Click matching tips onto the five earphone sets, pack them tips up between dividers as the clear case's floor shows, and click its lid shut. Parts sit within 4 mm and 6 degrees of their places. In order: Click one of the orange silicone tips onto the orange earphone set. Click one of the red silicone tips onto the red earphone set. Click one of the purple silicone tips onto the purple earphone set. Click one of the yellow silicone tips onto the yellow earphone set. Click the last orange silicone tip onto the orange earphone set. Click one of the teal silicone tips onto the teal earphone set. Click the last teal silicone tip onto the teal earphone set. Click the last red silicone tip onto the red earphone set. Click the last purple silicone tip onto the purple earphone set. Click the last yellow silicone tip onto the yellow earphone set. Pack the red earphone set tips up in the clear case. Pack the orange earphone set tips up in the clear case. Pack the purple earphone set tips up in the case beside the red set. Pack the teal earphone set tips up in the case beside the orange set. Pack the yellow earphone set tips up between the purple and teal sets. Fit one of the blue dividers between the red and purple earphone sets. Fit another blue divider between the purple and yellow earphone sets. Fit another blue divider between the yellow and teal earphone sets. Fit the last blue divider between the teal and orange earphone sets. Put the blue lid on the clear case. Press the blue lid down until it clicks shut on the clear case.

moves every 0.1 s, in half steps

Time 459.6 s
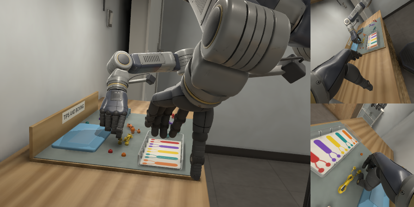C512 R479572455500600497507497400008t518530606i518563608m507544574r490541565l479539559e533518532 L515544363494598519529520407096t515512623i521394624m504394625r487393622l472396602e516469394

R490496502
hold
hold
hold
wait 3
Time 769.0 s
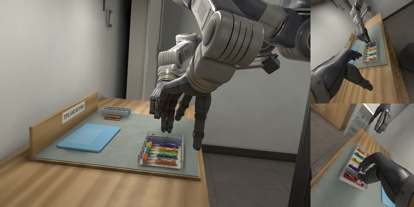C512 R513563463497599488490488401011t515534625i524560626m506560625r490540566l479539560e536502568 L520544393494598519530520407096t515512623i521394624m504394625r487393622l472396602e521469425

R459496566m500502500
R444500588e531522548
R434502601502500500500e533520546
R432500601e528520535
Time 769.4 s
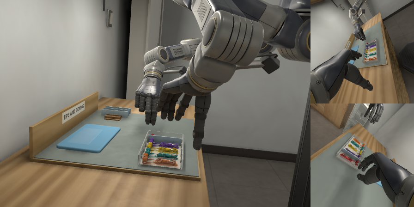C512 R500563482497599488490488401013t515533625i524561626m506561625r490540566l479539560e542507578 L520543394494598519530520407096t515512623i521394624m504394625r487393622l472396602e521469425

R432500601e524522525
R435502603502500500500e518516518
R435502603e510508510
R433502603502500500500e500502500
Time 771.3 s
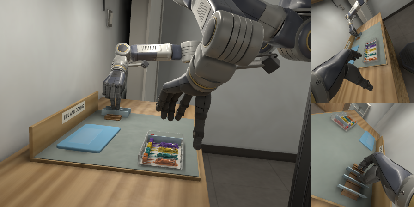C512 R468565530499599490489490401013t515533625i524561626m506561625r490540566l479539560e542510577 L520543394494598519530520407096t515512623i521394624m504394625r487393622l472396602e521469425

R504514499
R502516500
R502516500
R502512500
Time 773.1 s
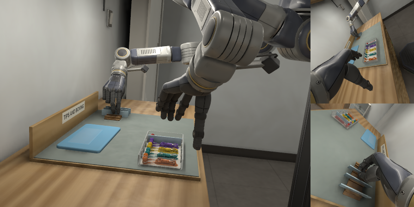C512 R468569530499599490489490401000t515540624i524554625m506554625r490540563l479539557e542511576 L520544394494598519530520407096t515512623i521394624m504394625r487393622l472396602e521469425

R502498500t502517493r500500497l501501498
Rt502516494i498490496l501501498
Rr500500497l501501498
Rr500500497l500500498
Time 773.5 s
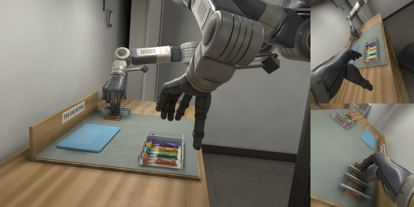C512 R468569530499599490489490401000t514541624i524553626m506554625r490540560l479540555e542511576 L520543394494598519530520407096t515512623i521394624m504394625r487393622l472396602e521469425

hold
Ri498491496r500501497l500500498
R502494500
R502488500
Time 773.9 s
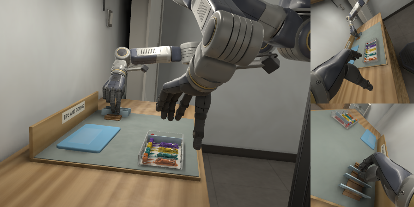C512 R468569530499599490489490401000t515541624i524553625m506554625r491541557l479540552e542511576 L520543394494598519530520407096t515512623i521394624m504394625r487393622l472396602e521469425

R504478499r499501499l500501499
R504472501
R502468502
R502470500r500501499l500501499
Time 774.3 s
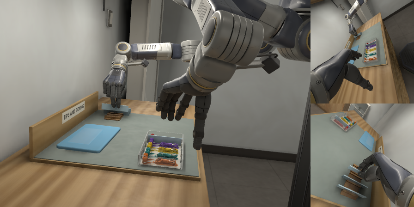C512 R468563530499599490489490401000t514541624i524553625m506554625r490542556l478541552e542509577 L520543394494598519530520407096t515512623i521394624m504394625r487393622l472396602e521469425

R502480500
hold
hold
hold
R514496480502500500500
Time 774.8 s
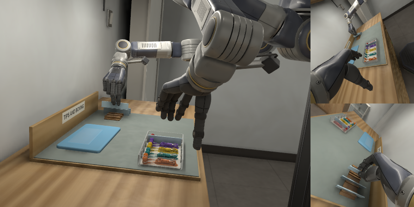C512 R468561530499599490489490401000t514541624i524553625m506554625r490542556l478542551e542508578 L520543394494598519530520407096t515512623i521394624m504394625r487393622l472396602e521469425

R525492458506500501500e502486510
R540490432510500500500
R550488411514502499500
R557492397515502501500
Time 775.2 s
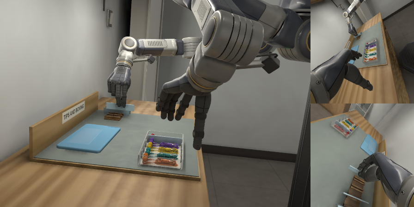C512 R476560516499600498489498401000t514541624i524553625m506554625r490542556l478542551e543505580 L520543394494598519530520407096t515512623i521394624m504394625r487393622l472396602e521469425

R558496393516502500500e478470476
R560498391516502500500e471464463
R560498393515502501500e467460452
R560498393514502499500e464460438
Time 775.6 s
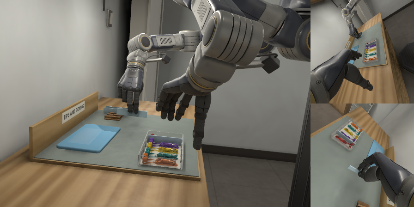C512 R488560493499599510488510401000t514541624i524553625m506554625r490542556l478542551e538497573 L520544394494598519530520407096t515512623i521394624m504394625r487393622l472396602e521469425

R560498392516502499500e462462422
R558498393516502500500e467466413
R559500395515502501500e471472404
R559502397514502499500e478476398
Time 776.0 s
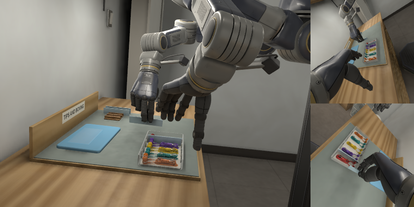C512 R501560469499597523487522403000t514541624i524553625m506554625r490542556l478542551e530489554 L520544394494598519530520407096t515512623i521394624m504394625r487393622l472396602e521469425

R555502404514502499500
R547506418513500501500
R537508435509500502500
R527510457506502501500
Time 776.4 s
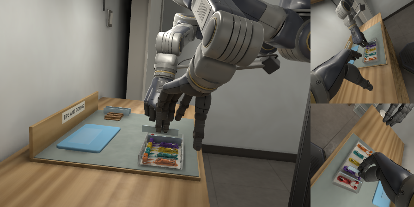C512 R511561451499595532486532406000t514541624i524553625m506554625r490542556l478542551e528487533 L520544393494598519530520407096t515512623i521394624m504394625r487393622l472396602e521469425

R518508478
R508504490
hold
hold
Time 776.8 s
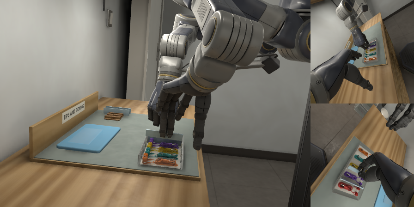C512 R513562447500594533485533407000t514541624i524553625m506554625r490542556l478542551e529487529 L520544394494598519530520407096t515512623i521394624m504394625r487393622l472396602e521469425

hold
hold
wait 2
R503506503e501496494
R503512503e500500492
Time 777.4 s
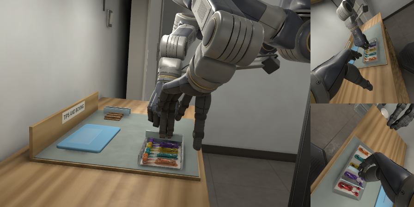C512 R513564447500594533485533407000t514541624i524553625m506554625r490542556l478542551e529487529 L520544394494598519530520407096t515512623i521394624m504394625r487393622l472396602e521469425

R504508501e499506496
R504504501
R506500501500500500500
R507500503
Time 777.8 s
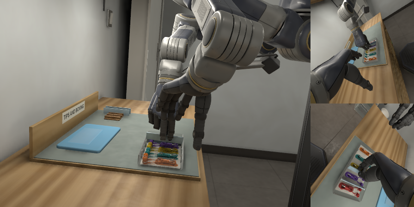C512 R514564447500594534485533407000t514541624i524553625m506554625r490542556l478542551e529487529 L520544394494598519530520407096t515512623i521394624m504394625r487393622l472396602e521469425

R502502502499500494500
R498504502500500490500
R498504502
R502502500500500498500
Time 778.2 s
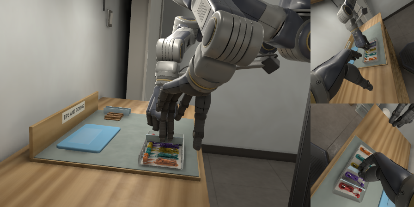C512 R514565447504594534487534407000t515541624i524553625m506554625r490542556l478542551e528490529 L519544394494598519530520407096t515512623i521394624m504394625r487393622l472396602e521469425

hold
R502500500
R502502500498500500500
R502500500496500501500
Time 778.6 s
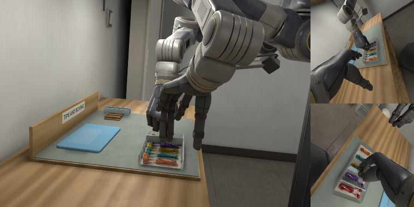C512 R514566447504594533487533407000t514541624i524553625m506554625r490542556l478542551e528490528 L520543394494598519530520407096t515512623i521394624m504394625r487393622l472396602e521469425

R503498505486500501500
R502498510474500504500
R503498516466500503500
R504500518464500504500e503526579
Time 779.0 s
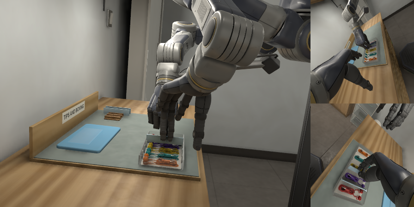C512 R514566448502599513486513402000t514541624i524553625m506554625r490542556l478542551e528493539 L520544394494598519530520407096t515512623i521394624m504394625r487393622l472396602e521469425

R501500516464500504500e510532574
R501500514468500503500e513538567
R502500510480500502500
hold
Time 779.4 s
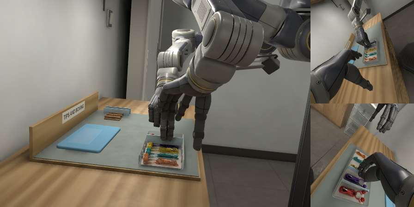C512 R514566450500600494486494401000t514541624i524553625m506554625r490542556l478542551e530499553 L520544394494598519530520407096t515512623i521394624m504394625r487393622l472396602e521469425

R502496500498500500500
hold
hold
Rt501516494
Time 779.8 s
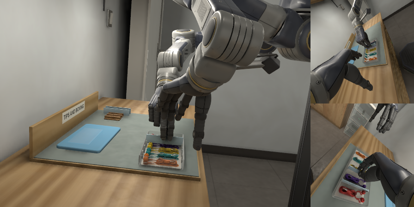C512 R514566449500600494486494401000t514541624i524553625m506554625r490542556l478542551e530499553 L520544394494598519530520407096t515512623i521394624m504394625r487393622l472396602e521469425

hold
hold
R502500502
R502504502
R503508503498500500500
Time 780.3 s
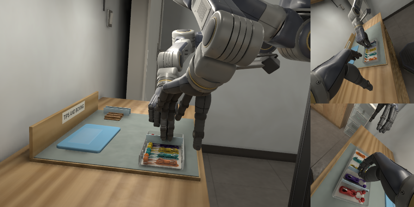C512 R514566449500600494486494401000t514541624i524553625m506554625r490542556l478542551e530500553 L520544394494598519530520407096t515512623i521394624m504394625r487393622l472396602e521469425

R503510503
R503510503498500500500
R502508502498500500500
R502504502
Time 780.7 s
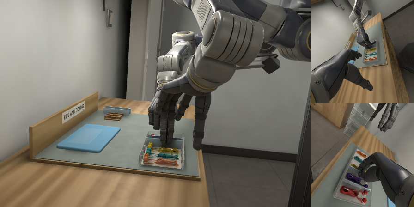C512 R514569450500600493486493401000t514541624i524553625m506554625r490542556l478542551e531502554 L520544394494598519530520407096t515512623i521394624m504394625r487393622l472396602e521469425

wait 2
Rt501511496i498494498m500495498
Rt500503499i500499499m500499499
Rt500499500i500501500m500501500
Rt500498500i500502500m500502500
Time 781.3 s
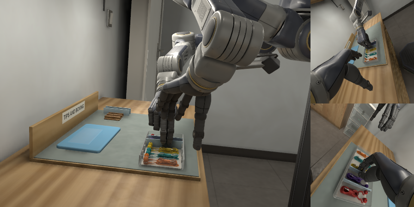C512 R514569450500600492486493401000t514539624i524554625m506555625r490542556l478542551e531502554 L520544394494598519530520407096t515512623i521394624m504394625r487393622l472396602e521469425

Rt500497500i500503500m500503500
Rt500497500i500503500m500503500
Rt500497500i500503500m500502500r500500501l500500501
Rt501498500r500500503l500498503
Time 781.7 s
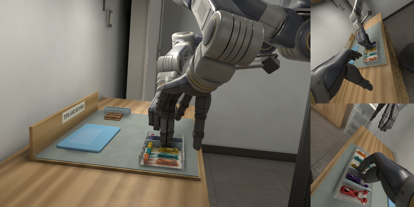C512 R514569450500600492486493401007t514536624i524557625m506558625r490542556l478542551e531502554 L520544394494598519530520407096t515512623i521394624m504394625r487393622l472396602e521469425

Rr500499503l501497504
Ri500501500r500498507l500499503
Rr500499504l500500502
Rl500500502
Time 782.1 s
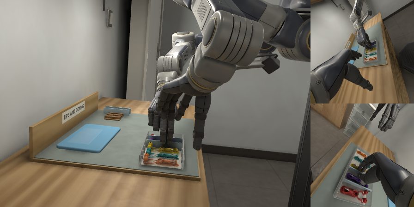C512 R514569450500600492486493401008t515535624i524559625m506558625r490541562l478540555e531502554 L520544394494598519530520407096t515512623i521394624m504394625r487393622l472396602e521469425

R502498502r500500502
R502492502l500500502
R502482502r500500502
R500474502r500500502l500500502
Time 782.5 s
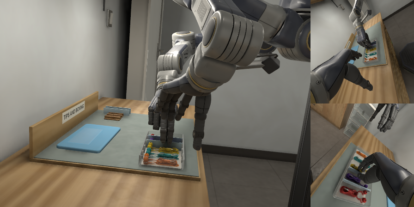C512 R514567450500600493486493401008t515535624i524559625m506558625r490541564l478540557e531501554 L520544394494598519530520407096t515512623i521394624m504394625r487393622l472396602e521469425

R502472502
R502482502l501500501
Rl501500501
hold
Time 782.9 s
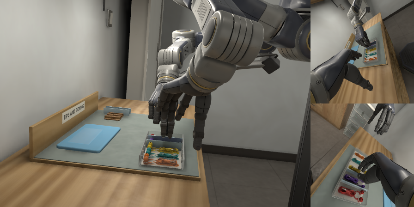C512 R514564450500600493486493401008t515535624i524559625m506558625r490541566l479540559e531500554 L520544394494598519530520407096t515512623i521394624m504394625r487393622l472396602e521469425

Rl500499501
R499498506t500498500i500502500m500502500
R493496522e504498518
R480494547t500498500m500502500e513506540
R464496578498500500500e524520562
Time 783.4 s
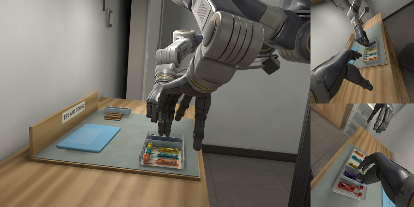C512 R511563455500600493486493401012t515533624i524561625m506560625r490541566l478539560e532500559 L520544393494598519530520407096t515512623i521394624m504394625r487393622l472396602e521469425

R452500599e532526573
R446504610e536528570
R445500611500498502500e536524562
R445500611e536526551
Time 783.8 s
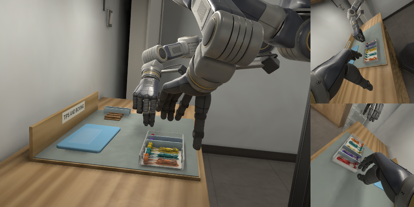C512 R500563478500600491487491401013t515533624i524561625m506561625r490541566l478539560e539505574 L520544394494598519530520407096t515512623i521394624m504394625r487393622l472396602e521469425

R446500610500498500500e531522540
R445502613e528516533
R445502612500498500500e522512524
R445502611500498502500e516510515
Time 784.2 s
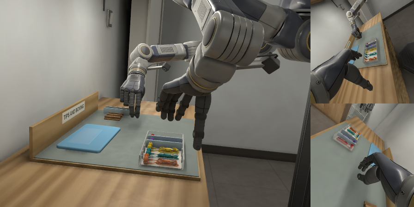C512 R487564502500600491488491401013t515533624i524561625m506561625r490541566l478539560e546509582 L520544394494598519530520407096t515512623i521394624m504394625r487393622l472396602e521469425

R446502610e508506507
R448502608500498500500e497500497
R451502601e489496488
R457500585
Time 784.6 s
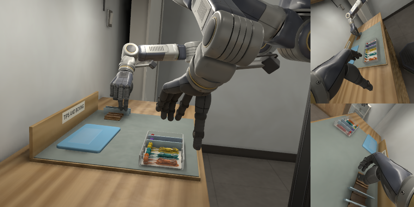C512 R475564526500599490489490401013t515533624i524561625m506561625r490541566l478539560e546510583 L520544394494598519530520407096t515512623i521394624m504394625r487393622l472396602e521469425

R468500567
R479500546
R488500529
R495498513500500502500
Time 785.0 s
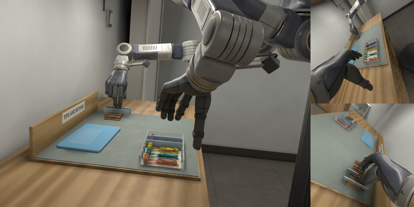C512 R469565537500599490489490401013t515533624i524561625m506561625r490541566l478539560e544509579 L520543394494598519530520407096t515512623i521394624m504394625r487393622l472396602e521469425

hold
hold
hold
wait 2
R502504500
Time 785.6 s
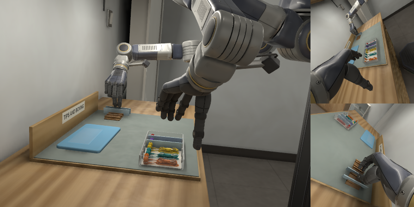C512 R469564537499599490489490401013t515533624i524561625m506561625r490541566l478539560e544509580 L520543394494598519530520407096t515512623i521394624m504394625r487393622l472396602e521469425

R502508500500498500500
R504514499
R504518499
R502516500
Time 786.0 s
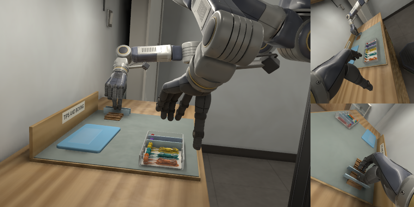C512 R469568537499599490490490401013t515533624i524561625m506561625r490541566l478539560e544511578 L520543394494598519530520407096t515512623i521394624m504394625r487393622l472396602e521469425

R502510500
hold
hold
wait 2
R502500502t500505500i500496500m500496500
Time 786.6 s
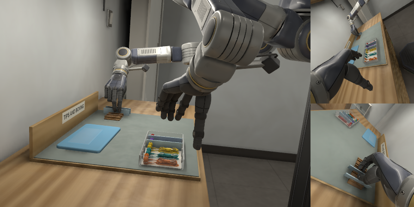C512 R469569537499599490490490401013t515533624i524561625m506561625r490541566l478539560e543512578 L520543394494598519530520407096t515512623i521394624m504394625r487393622l472396602e521469425

Ri500495500
Rt500505500m500495500
Rt500505500i500495500m500495500
R504498499t500505500i500495500m500495500
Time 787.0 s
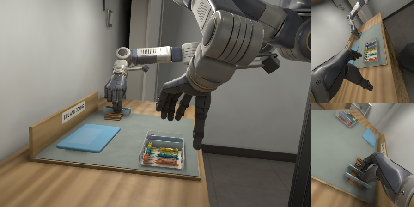C512 R469569537499599490490490401001t515539625i524555626m506555625r490541566l478539560e543512578 L520543394494598519530520407096t515512623i521394624m504394625r487393622l472396602e521469425

Rt500505500i500495500m500495500
Rt501506498i499498499m500498499l501500499
Rt502513495i498496498m499496497r500500497l501500497
Rt502518492i497493496m499493495
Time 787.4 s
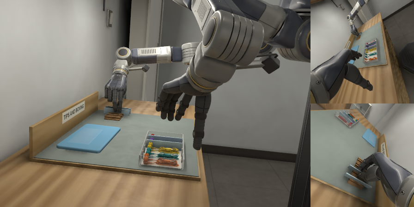C512 R469569537499599490490490401000t515540624i524554626m506554625r490541564l479539558e544512578 L520543394494598519530520407096t515512623i521394624m504394625r487393622l472396602e521469425

Rr500500497l501500497
R502498500i498490497m500491496r500500497l501500497
hold
Rr500500497l500500498
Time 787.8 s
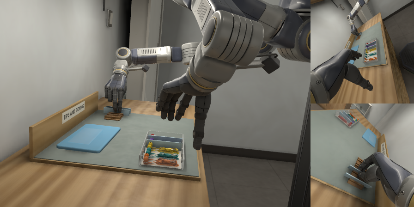C512 R469569537499599490490490401000t515540624i524553626m507553625r490540561l479539555e543512578 L520543394494598519530520407096t515512623i521394624m504394625r487393622l472396602e521469425

Rt502517494r500500497l500500498
hold
Ri498492496r499501498l500501498
hold
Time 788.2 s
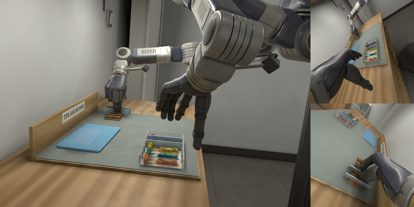C512 R469569537499599490490490401000t515540624i524553626m507553625r490541558l479540552e543512578 L520543394494598519530520407096t515512623i521394624m504394625r487393622l472396602e521469425

hold
R502494500r500501499l500501499
R502488500
R504478499
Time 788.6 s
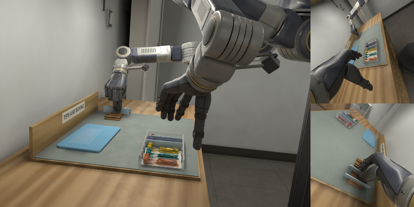C512 R469568537499599490490490401000t515540624i524553625m507553625r490542557l478541551e543511578 L520543394494598519530520407096t515512623i521394624m504394625r487393622l472396602e521469425

R504472501r500501499l500501499e495482503
R502468502
R502470500
R502480500
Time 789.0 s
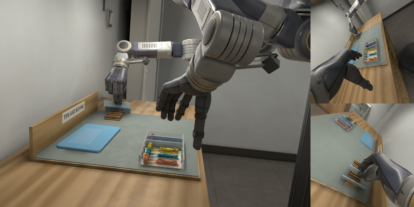C512 R469562537499600490490490401000t515540624i524553625m507553625r490542556l478542551e544508580 L520543394494598519530520407096t515512623i521394624m504394625r487393622l472396602e521469425

hold
hold
hold
R512496479502500500500
R523492454506500501500
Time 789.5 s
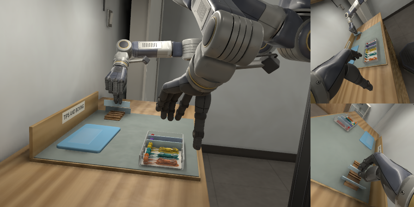C512 R469561535499600491490490401000t515540624i524553625m507553625r490542556l478542551e544507580 L520543394494598519530520407096t515512623i521394624m504394625r487393622l472396602e521469425

R533490427511500502500e506488511
R542488405511500502500e499482504
R550492391512500499500e490480492
R551496386513500501500e479478478
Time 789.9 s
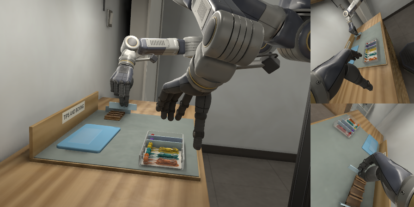C512 R478559516499600499490499400000t515540624i524553625m507553625r490542556l478542551e544504581 L520543394494598519530520407096t515512623i521394624m504394625r487393622l472396602e521469425

R550498384513500501500e475474469
R551500386515500501500e465472452
R551500386515500501500e463468443
R551498386513500501500e463472432
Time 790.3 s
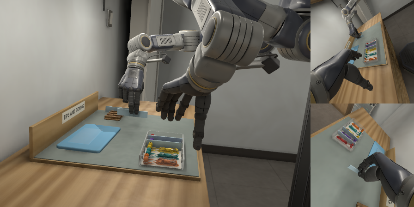C512 R489560491498599511491511401000t515540624i524553625m507553625r490542556l478542551e537497572 L520544394494598519530520407096t515512623i521394624m504394625r487393622l472396602e521469425

R551498386512500499500e462472420
R553498386512500499500e465472407
R551498388513500501500e472472400
R551500388513500501500
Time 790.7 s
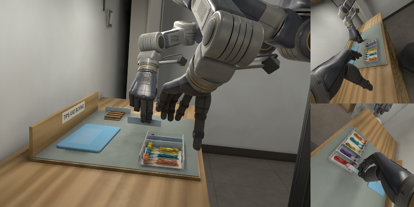C512 R500560467498598521491521403000t515540624i524553625m507553625r490542556l478542551e530490552 L520544394494598519530520407096t515512623i521394624m504394625r487393622l472396602e521469425

R550500391513500501500
R547502397513500501500e495494384
R540506411511500502500i498493497m498491495r500501500e504496397
R534510429508500500500e509500412
